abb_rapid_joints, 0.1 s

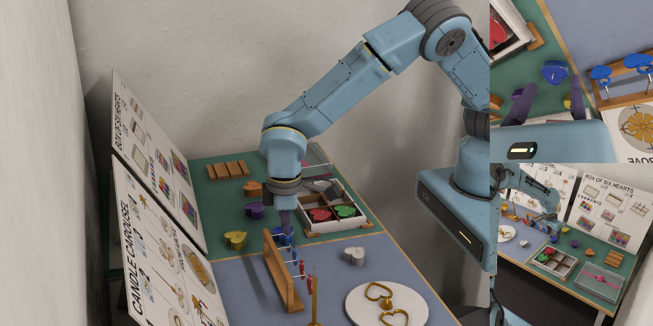R joints -35 44 -32 96 14 57 -13, 587 135 50, 0 0 -100, 20 98 0, 56. Torso joints 467. Camera 878 1160 745, -18 -87 -46, -97 23 -4
MoveAbsJ [-35.4,43.9,-32.3,95.6,13.8,57.5,-12.8], vmax, fine, tool0;
g_MoveTo 55.9;
Set_torso [467.4];

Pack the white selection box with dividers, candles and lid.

MoveAbsJ [-35.3,44.1,-32.2,95.8,14.2,57.0,-12.6], vmax, fine, tool0;
